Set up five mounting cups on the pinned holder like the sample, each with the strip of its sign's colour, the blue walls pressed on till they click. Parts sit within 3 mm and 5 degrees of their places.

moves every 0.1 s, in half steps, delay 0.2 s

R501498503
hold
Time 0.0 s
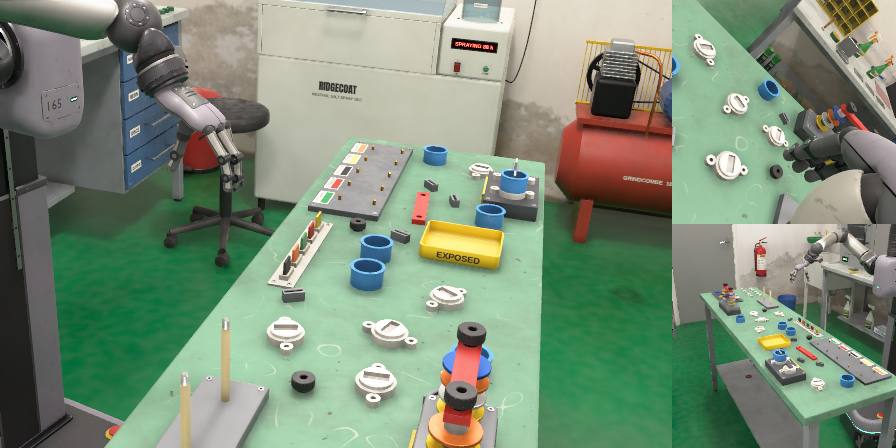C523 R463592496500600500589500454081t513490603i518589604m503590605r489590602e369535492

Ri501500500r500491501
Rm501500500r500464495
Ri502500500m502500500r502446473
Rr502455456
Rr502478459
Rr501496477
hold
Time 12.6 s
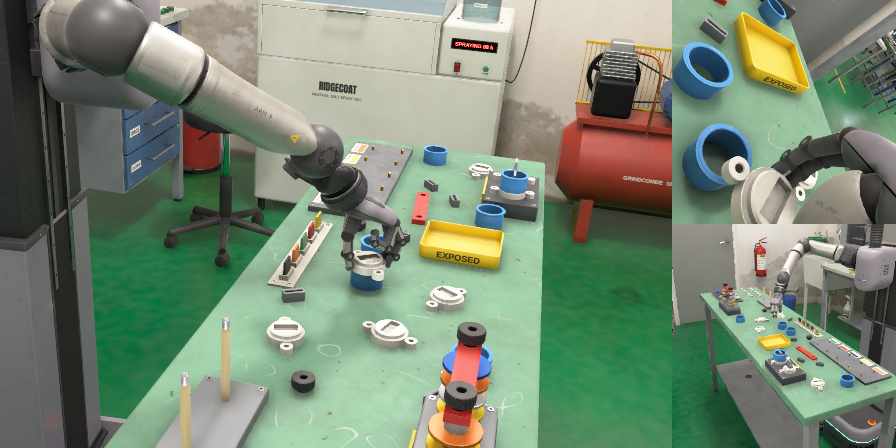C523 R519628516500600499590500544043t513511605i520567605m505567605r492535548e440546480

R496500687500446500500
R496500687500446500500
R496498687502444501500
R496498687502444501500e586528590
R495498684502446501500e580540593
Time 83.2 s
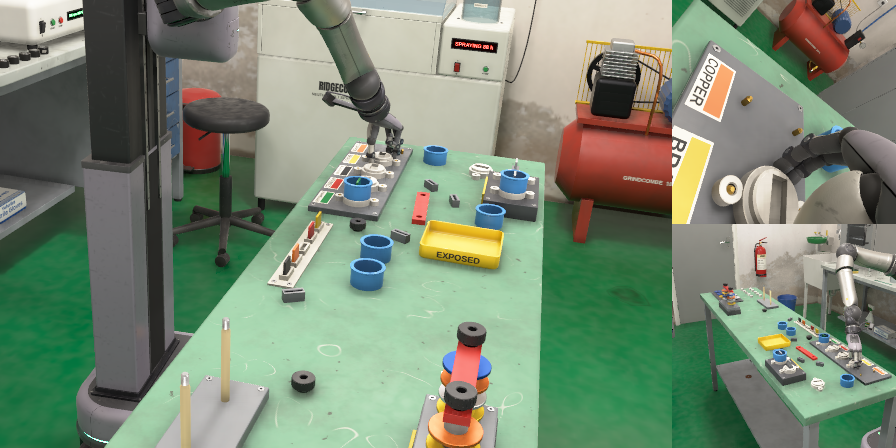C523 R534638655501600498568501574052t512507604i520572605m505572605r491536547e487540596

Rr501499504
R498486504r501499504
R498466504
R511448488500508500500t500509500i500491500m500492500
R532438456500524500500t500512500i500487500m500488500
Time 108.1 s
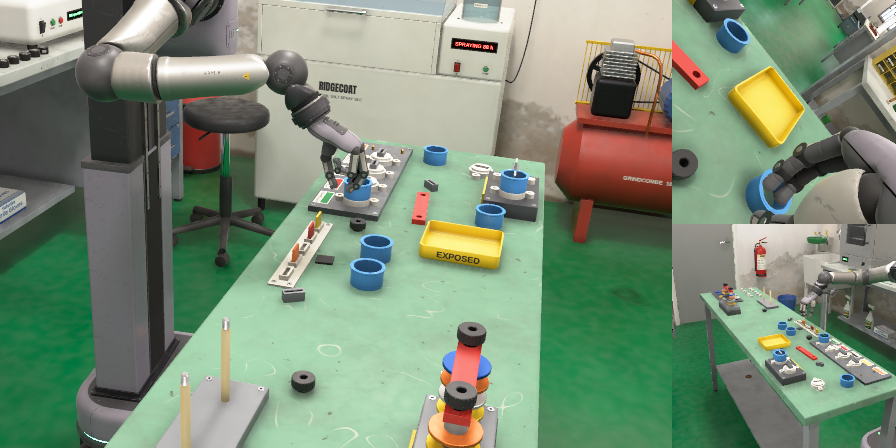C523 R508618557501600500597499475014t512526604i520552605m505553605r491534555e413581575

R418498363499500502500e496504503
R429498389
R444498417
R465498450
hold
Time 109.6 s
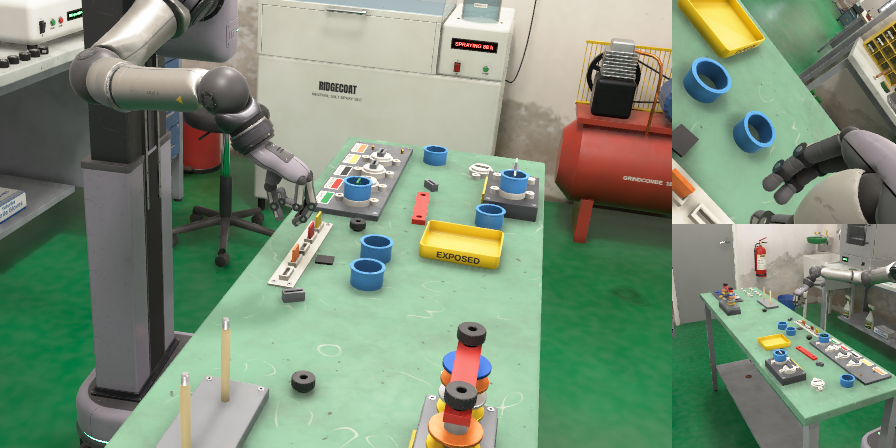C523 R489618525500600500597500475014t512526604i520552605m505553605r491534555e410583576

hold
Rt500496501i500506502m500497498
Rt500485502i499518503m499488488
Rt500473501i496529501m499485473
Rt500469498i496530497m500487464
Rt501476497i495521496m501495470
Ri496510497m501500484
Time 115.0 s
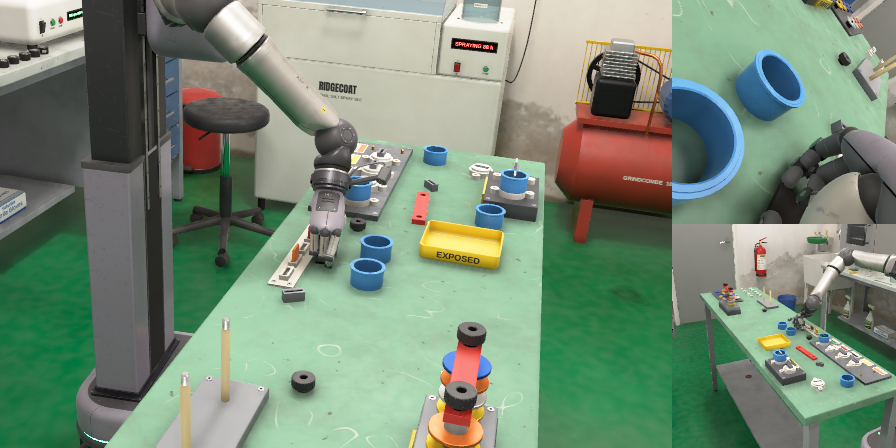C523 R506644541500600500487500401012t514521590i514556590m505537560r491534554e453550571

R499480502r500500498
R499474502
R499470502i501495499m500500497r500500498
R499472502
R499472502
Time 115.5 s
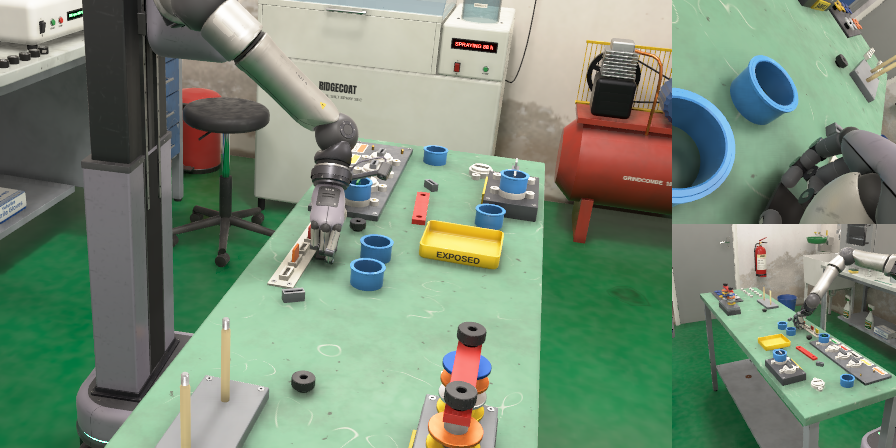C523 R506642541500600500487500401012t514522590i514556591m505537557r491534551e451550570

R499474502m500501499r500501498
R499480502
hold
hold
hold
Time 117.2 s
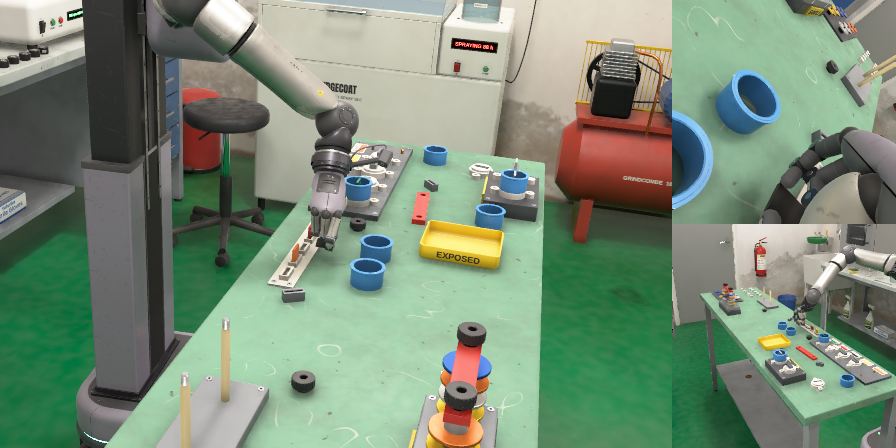C523 R506637541500600500487500401012t514522591i514556592m505538554r491535548e448548570

hold
Rr500499501
hold
Rm500500501
Rr500500501
hold
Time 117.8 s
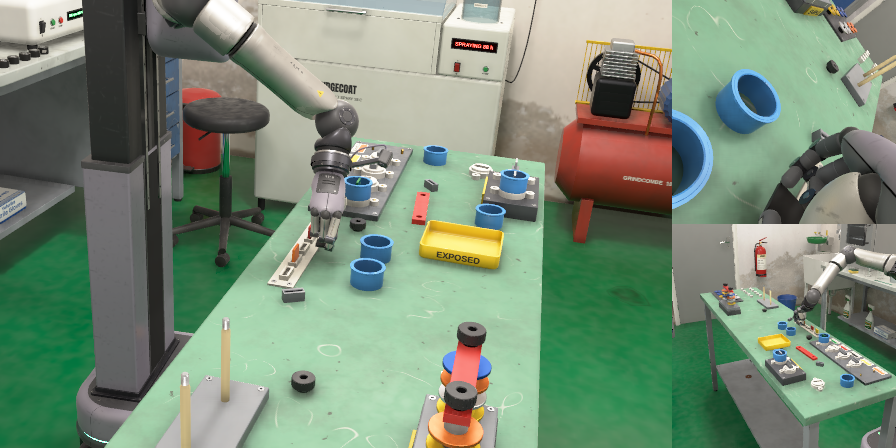C523 R506637541500600500487500401012t514522590i514556591m505537557r491535550e448548570

R499496502t499500500i501498500
Ri500498500m500500501
Rr500500501
Rt500501499i500497499
Rm500500501
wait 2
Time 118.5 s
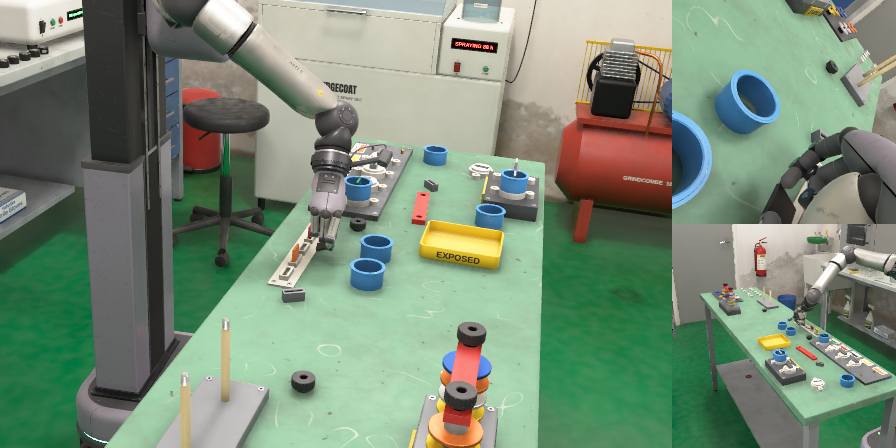C523 R506637541500600500487500401012t513521591i514556591m505537558r491535551e448548570

Ri500498499r500500501
Rt500501500m500500501
hold
Rr500499501
Rm500500501
hold
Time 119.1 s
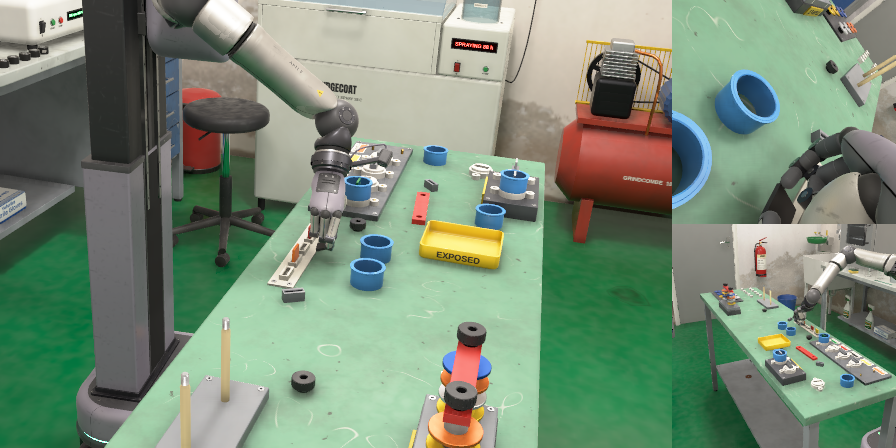C523 R506637541500600500487500401012t514521591i514555591m505537559r491535552e448548570

hold
R496486498499502497500e482508495
R492474489498502495500
R483468471497504487500m500500499
R472470454496506482500
R463480440495508475500r500500499
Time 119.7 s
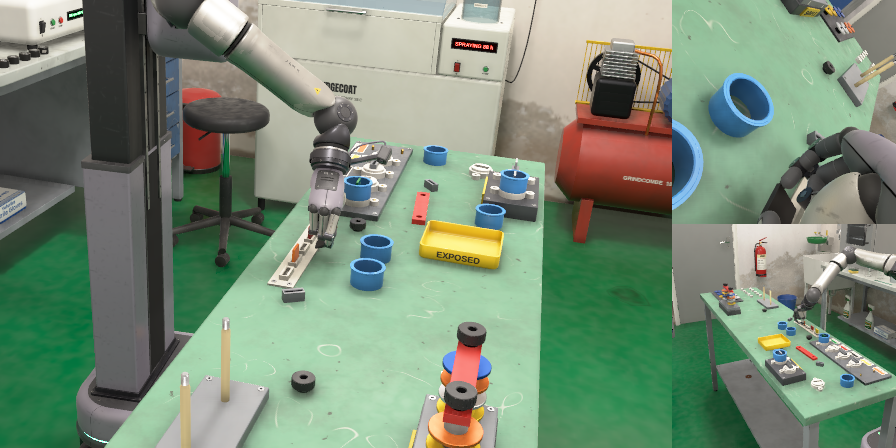C523 R506635540502600500486500401012t514521591i514555591m505537560r491534553e445549569

R461488437492510467500
R462500442492512460500
R467508451491512457500
R472518463490514459500
R477524475491512461500
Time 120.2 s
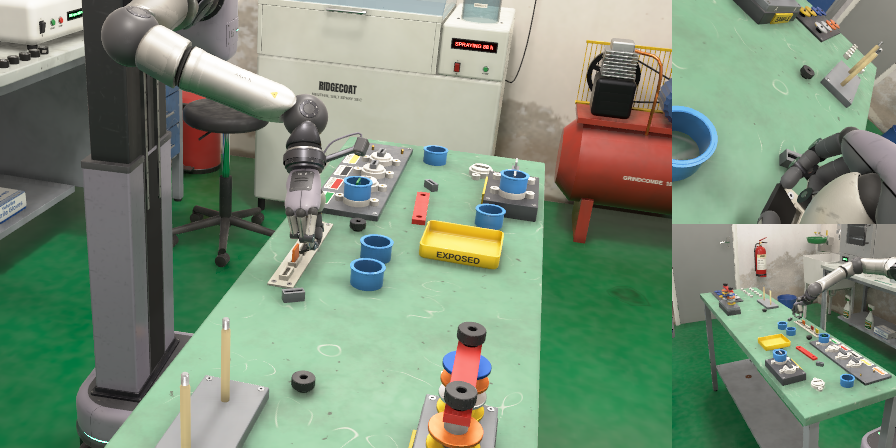C523 R500632528522598496480500402012t514521591i514555591m505537559r491534552e425564568

R487520486494510472500
hold
R498504499497502494500
hold
hold
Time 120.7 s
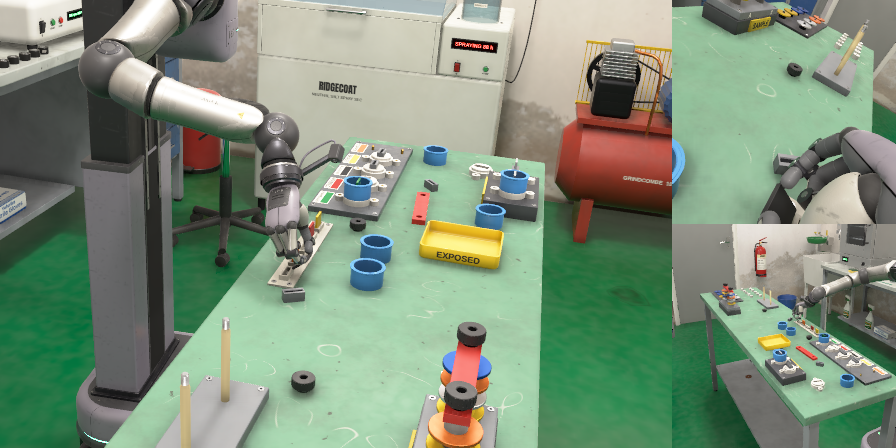C523 R497635524540591490474500403012t514521591i514555591m505537559r491534552e414579573

hold
R499508502
R496516503
R495518502
R495512502502500501500
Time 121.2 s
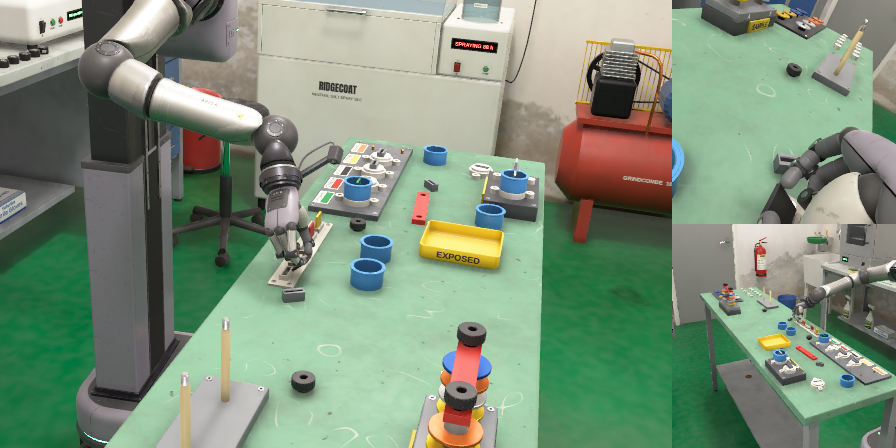C523 R497636524541591489474500403012t514521591i514555591m505537559r491534552e414580574

R492504503504502509500
R491496504506502519500
R493492505508502529500
R493488505509502534500t500502499
R493488505510502537500i500499500
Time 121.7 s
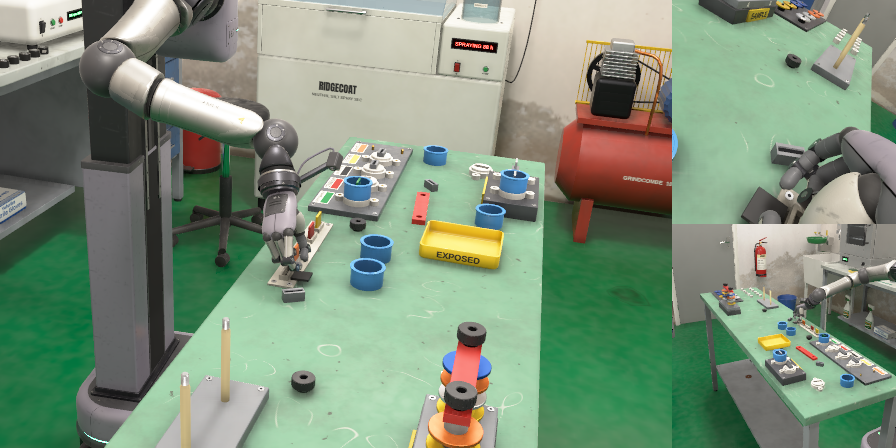C523 R495638524536593490473500404011t514522591i515554591m505537559r491534552e415579573

R491490504511500540500t501505500i501496501m500500504r500500503
R487490504512502542500e588376473
R486490502512502542500t500504501i500496501m500500503
R488492501509502531500t500503500i500495500
R494494503504502518500i500495500
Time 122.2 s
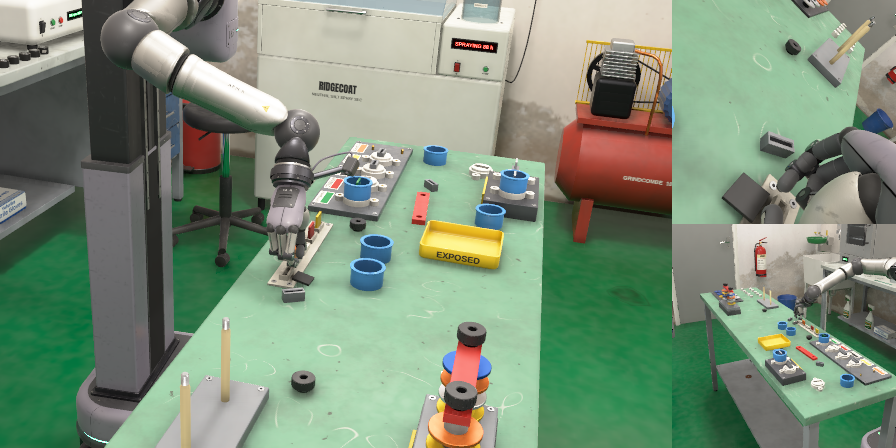C523 R493637525511599497473500404005t514526591i516551592m505536562r491534555e425566568

Rt500500499i500495500
Rt500497500i501495500
Rt500501499i500498499
Rt500501500i500499499
R500494500498500499500t500505500i500498499
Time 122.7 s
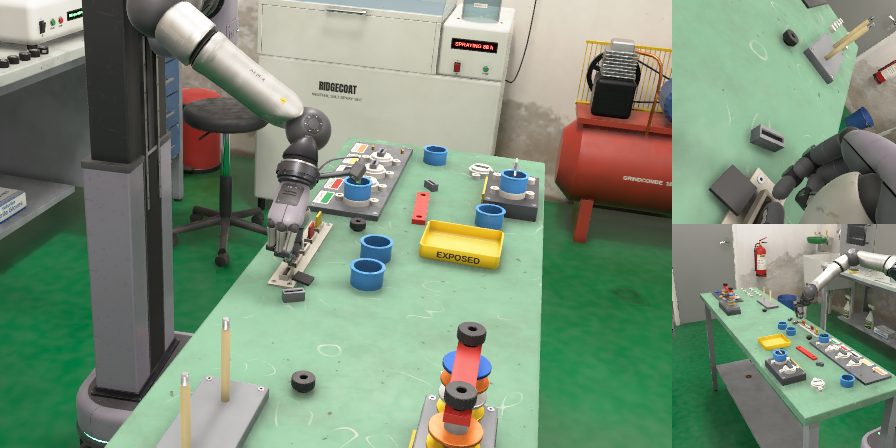C523 R491636525500600500472500404001t514527590i516544592m505536562r491534555e435553568

R500482500497502494500t500505500i500498500e479506501
R504472500496504487500t500505500e466512500
R513464500492504476500t500505500e470492502
R519464498490506468500t500504500e485468503
R520474497489508465500t500502500e497454505
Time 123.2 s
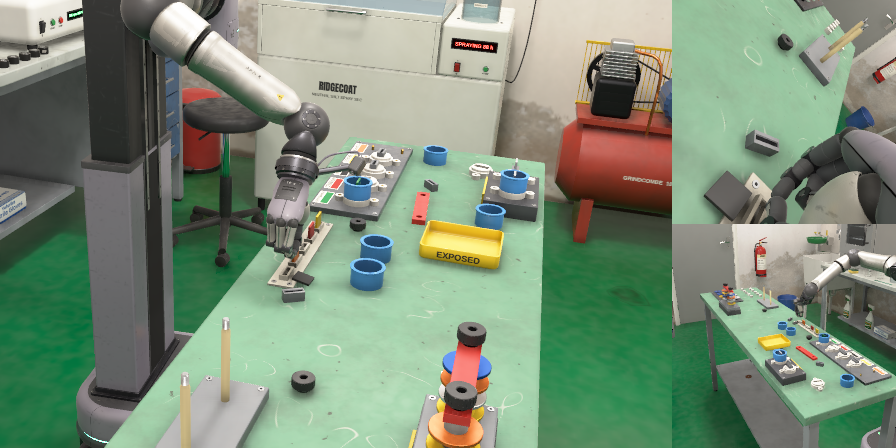C523 R491633524504600498471499404000t514532590i516543592m505536562r491534555e433554568

R515484497490508468500t501501499i501497499m500500499r500500499e506456505
Rm500500498
Rr500500498
Rm500500498
hold
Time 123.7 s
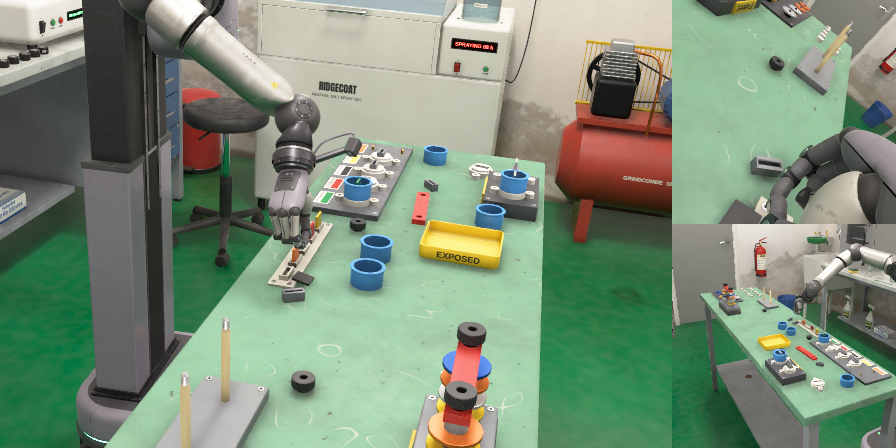C523 R495630524523597492467500406000t515533591i517542592m505536561r491534554e432547568

Rt500502499r500500499
hold
Ri500499499
Rt500497504i498505506
Rt499485512i497522514m500500501
Rt498468514i496535513m500500502r500500502
Rt499462509i498539506
Rt499470502m500500502r500500503
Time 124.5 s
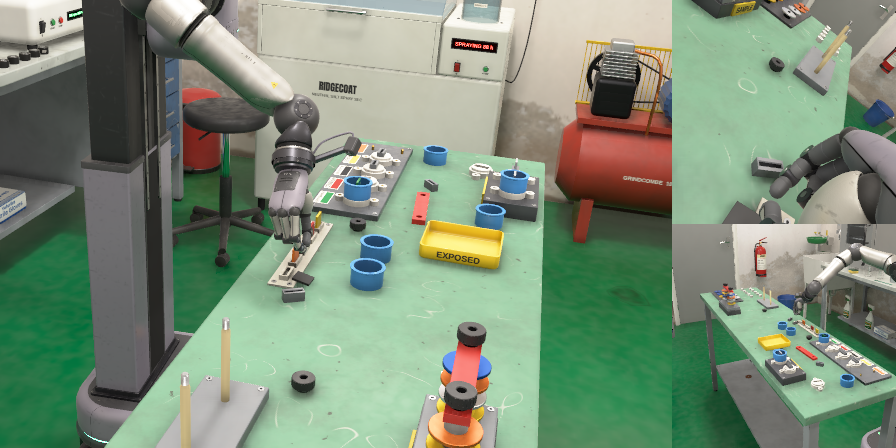C523 R495630524524597491466500406007t514526598i514554602m505536560r491534553e432546569

hold
Ri500505498
Rt500497499
hold
hold
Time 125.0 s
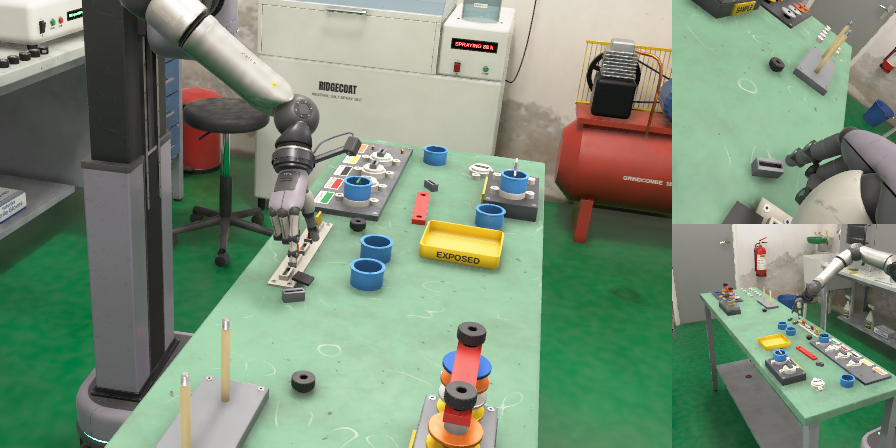C523 R495630524524597491466500406058t513491604i513587605m505536562r491534556e432546569

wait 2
R499502502t500511501i500494500
R499506502t500517501i500488500e504498500
R499510502t500516501e511494501
R499512502t500514500i500489499e513496500
R501512503t500513500i500488500e511496501
R501510503t500505500i500496500m500500499r500500499e513498500
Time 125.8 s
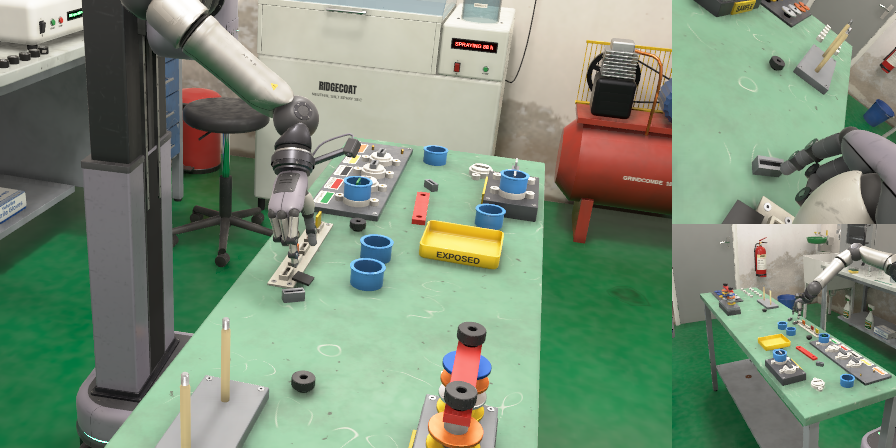C523 R495631524524597491466500406039t513503604i513575605m505536562r491534556e433546569

R502510501t500502500i500497500m500501500r500500499e515496501
R499510502t500502500i500496500r501500500e515496501
R499508502m500500501r500500501
Rt499500500i500499500
Rt500503500i500498500m500500499r500500499
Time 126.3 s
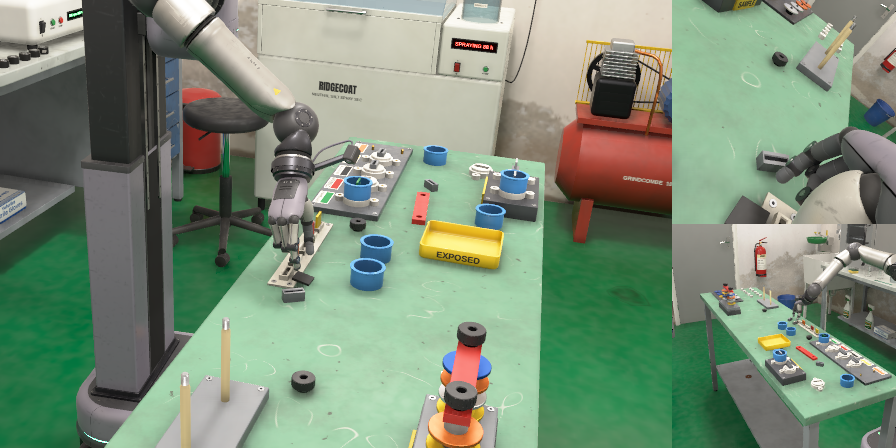C523 R495633523524597491466500406026t513513604i513566605m505537562r492534555e435545569

Rt500502500i500499500m500500499r500500499
Ri500497500
Rt500499500i500501500m500500501
R501500503t499500500i499500500r500500501
R504516502500496500500t499500500i500501500
R504532500500494500500t500501500
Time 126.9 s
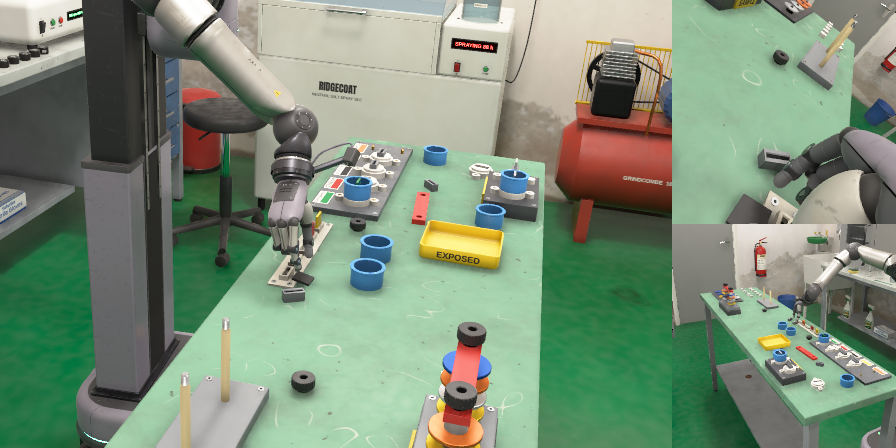C523 R495634523524597491466500406021t513516604i513562605m505537562r492534555e436545569

R505538498500494500500
R501534498
R500524500
R499516502
hold
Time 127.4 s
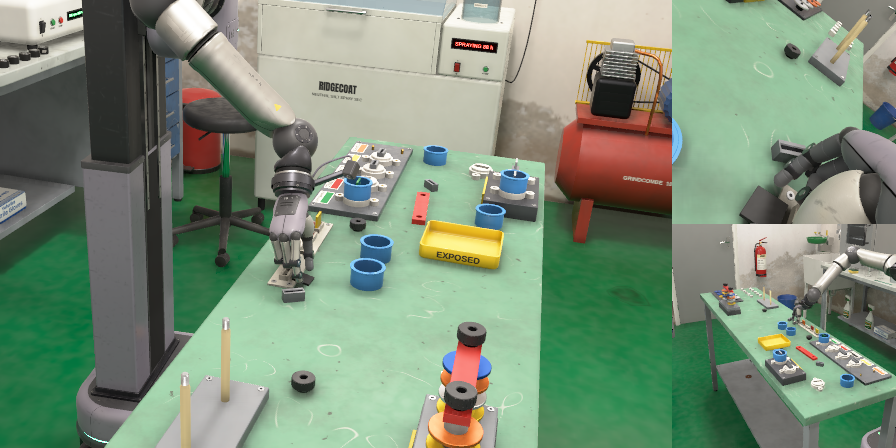C523 R496639523524597492469500405021t512516604i513563605m505537563r492534556e437550568

hold
hold
Rt500503500i500496500
Rt500504500
Ri500496500
Rt500504500i500496500
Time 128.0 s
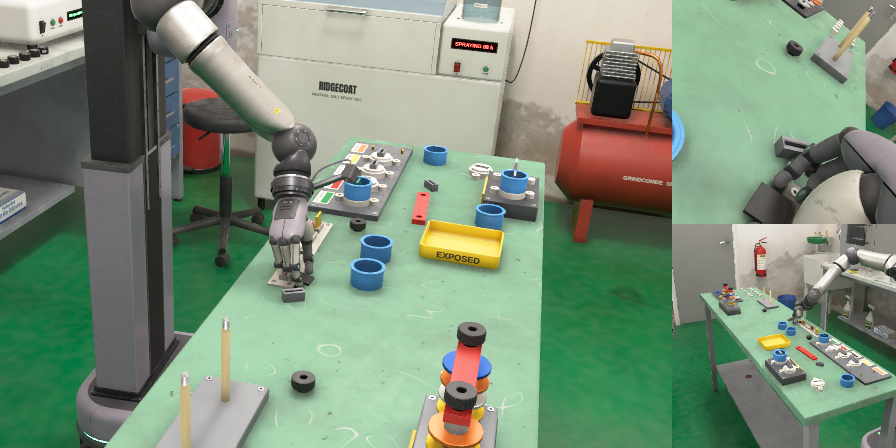C523 R496641523525597492469500405020t513517604i513562605m505537563r492534556e437551568

Rt500505500i499496500
Ri499496500
Rt500499500i500495500
Rt500499500i500495500
Rt500501500i500498500
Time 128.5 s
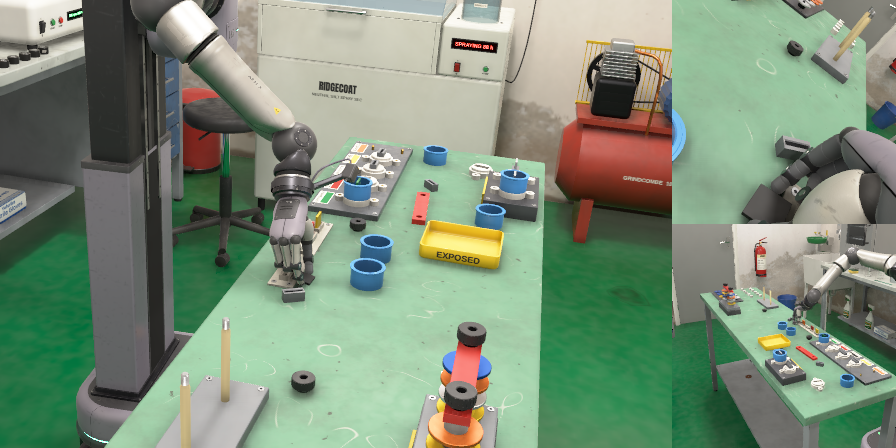C523 R496640523525597492469500405015t513519605i512556605m505537563r492534556e437551568

Rt501507499i501496499m500500499r500500499
Rt501512498i501493498m500500497r500500497
hold
Ri501493498m500500497
R497500501t500510498i501492498m500500497r500500498
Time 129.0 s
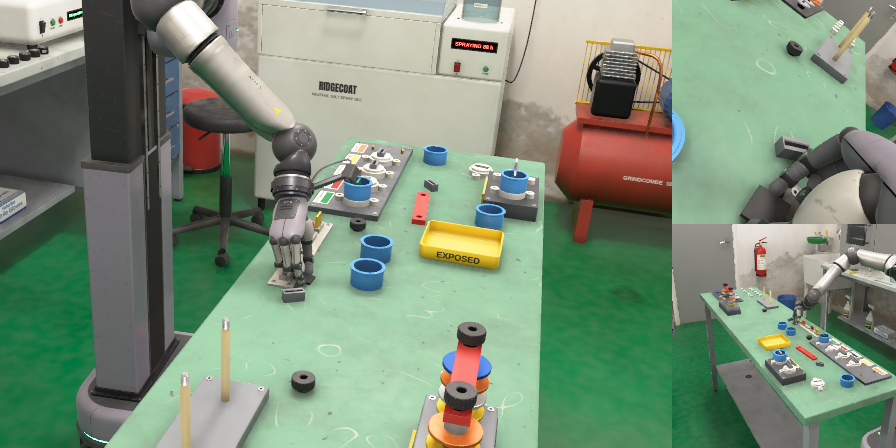C523 R496641523525597492469500405013t513519604i513554605m505537561r492534554e437551568

R497496501r500500498
R499486502m500500497r500500498
R499478502e487496500
R499478502t500508498i501494498m500500497r500500498
R499486502t500505499i501496499r500500498
Rt500502500i500498500r500501498
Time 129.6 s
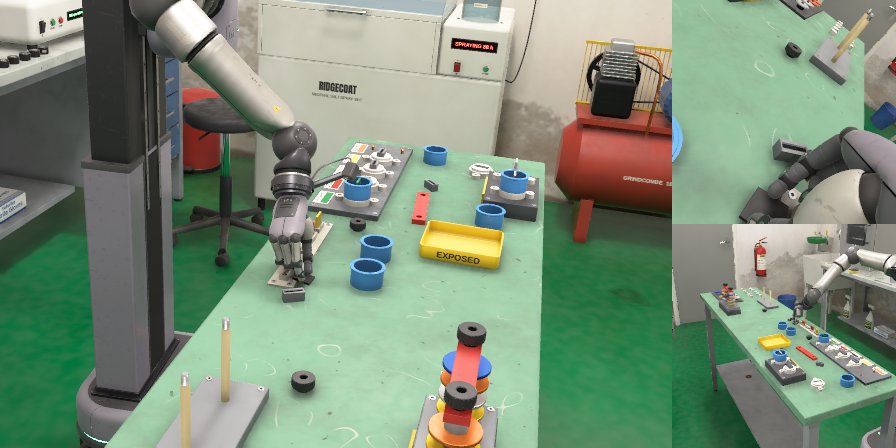C523 R496639523524597492469500405006t513525604i513550604m505537556r492534551e436550568

Rt500501500i500499500m500500501
Rr500501501
Rm500500502
R501496503
R501484503t500499500i500502500m500500502r500500502
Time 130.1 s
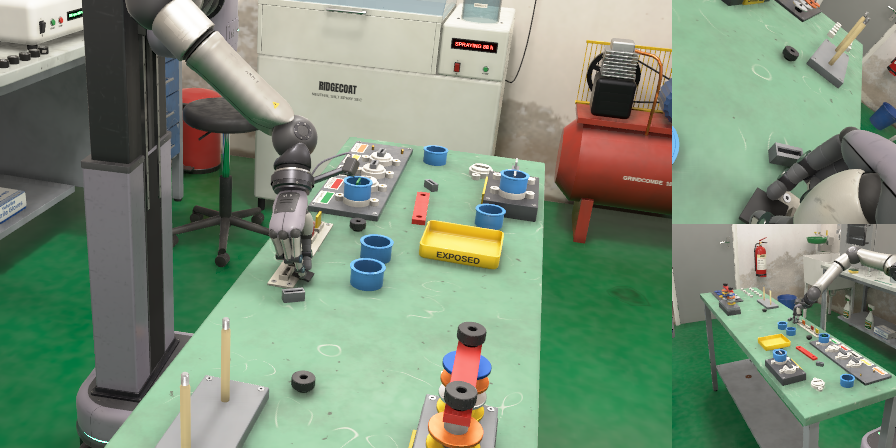C523 R496638523524597492469500405006t513525604i513550605m505537555r492535549e435550568

R500468500500496500500t500496500i500507500m500500504r500499504e508462506
R496450482499482506500t500493501i499510501m500500504r500499504e519430515
R491438461500464513500m500500504r500499504e535410523
R488438444499452520500e544412527
R488448440500450522500i500502500e542436524
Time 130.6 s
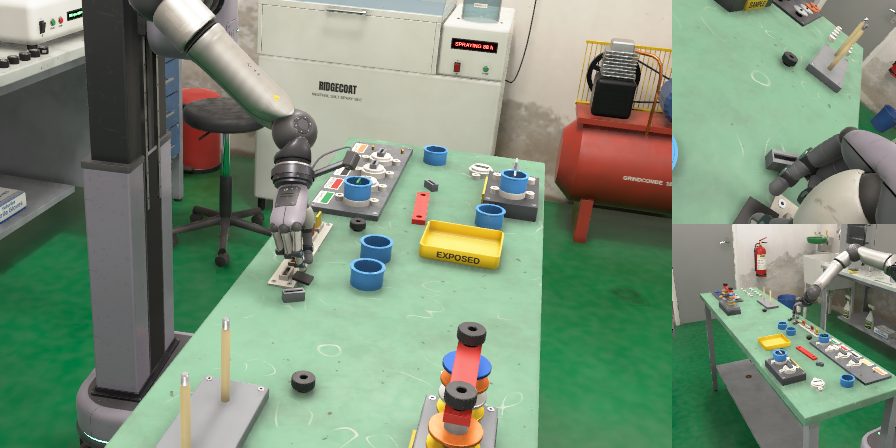C523 R496634523524597493472500404011t513522604i513556605m506537559r492534553e436545569

R493464453498462517500m500500501e528466515
Re514486507
hold
hold
R499498502500498500500
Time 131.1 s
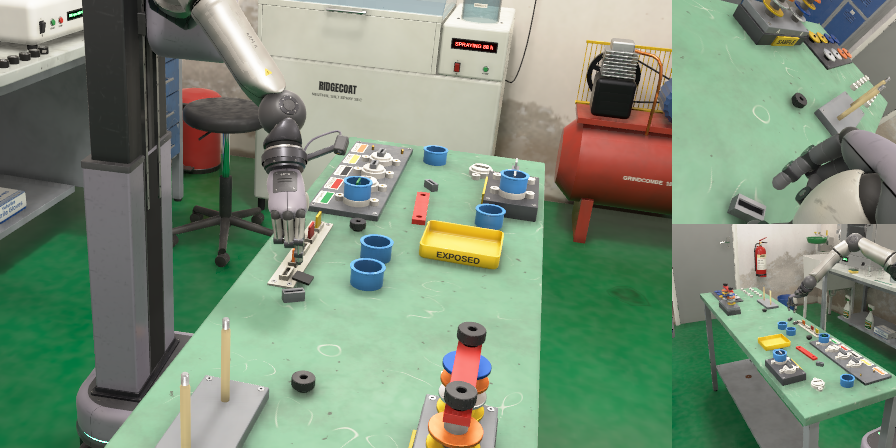C523 R494626513514599498499498400018t513518605i513561606m506537562r492534555e442533573

hold
hold
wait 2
Rt500497501i500504501m499500504
Rt500488501i502514501m499501517
Rt500479500i505522500m498519536
